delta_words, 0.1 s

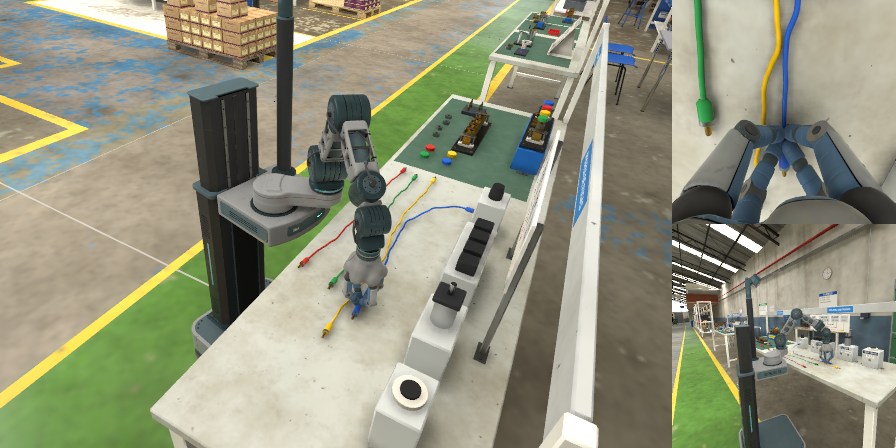R 135 847 803, 1 100 0, 38 -1 -92, 2, tips 0 -11 157, 12 0 159, 0 10 151, -10 0 158. Base. Camera 866, 5 60 80, 100 -8 0

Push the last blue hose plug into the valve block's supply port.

R left 2 up 2 near 1 tipaway 0 close 2t500541465i446500438m500462461r553500439 B500500500
